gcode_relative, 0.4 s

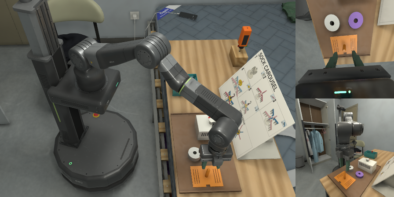R 708 -314 437, 0 0 -100, 95 32 0, 46. Base. Camera 625 -898 1448, -19 63 -76, 96 29 0

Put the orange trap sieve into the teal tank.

G91 G1 X-0.2 Y0.3 Z-3.4 A0.1 B-0.2 C-0.1 S46.0
